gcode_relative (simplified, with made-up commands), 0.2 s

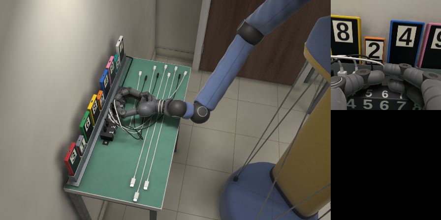R 702 -501 857, 80 -59 -11, -59 -81 1, 2, tips 0 -14 159, 15 5 161, -15 15 161. Base. Camera 896 324 1889, -28 -54 -79, -91 41 4

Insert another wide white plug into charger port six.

G91 G1 X1.0 Y-0.3 Z6.0 A0.0 B0.0 C0.0 S0.0
